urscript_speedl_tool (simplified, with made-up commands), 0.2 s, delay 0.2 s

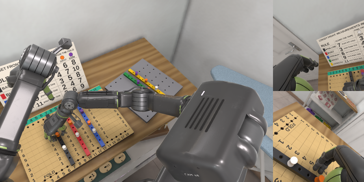R -298 936 410, -1 100 1, -82 0 -57, 23, tips 15 27 124, 23 65 125, 7 65 125, -10 43 56, -22 42 51. L -279 559 404, 0 100 0, 85 0 -53, 96, tips 15 12 123, 21 -106 124, 4 -106 125, -13 -107 122, -28 -104 102. Base. Camera 988, 6 81 59, 100 -7 0

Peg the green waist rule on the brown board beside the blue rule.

right: speedl(in_tool([-0.014, -0.208, -0.025, -0.01, -0.01, -0.10]), a=5)
right: rq_move(191)
right: set_thumb([0.000, 0.000, 0.000])
right: set_index([0.000, 0.000, 0.000])
right: set_middle([0.000, 0.000, 0.000])
right: set_ring([0.001, -0.005, 0.021])
right: set_little([0.004, -0.010, 0.018])
left: speedl(in_tool([-0.004, 0.000, 0.000, 0.00, 0.00, 0.00]), a=5)
left: rq_move(0)
left: set_thumb([0.000, 0.000, 0.000])
left: set_index([0.000, 0.000, 0.000])
left: set_middle([0.000, 0.000, 0.000])
left: set_ring([0.000, 0.000, 0.000])
left: set_little([0.000, 0.000, 0.000])
set_base([0.000, 0.000, 0.00])
